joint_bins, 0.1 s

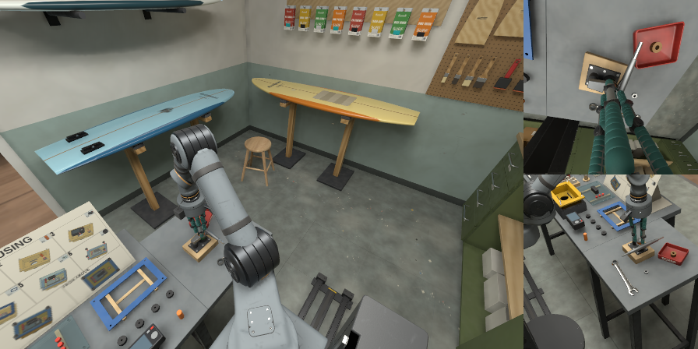R joints 44 -29 42 108 -9 36 -84, 528 -202 99, 0 0 -100, 86 -50 0, 25. Torso joints 828. Base. Camera -9 100 853, 46 -63 -63, -81 -59 0

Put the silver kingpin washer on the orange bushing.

128 128 128 128 128 128 128 27 128 128 128 128
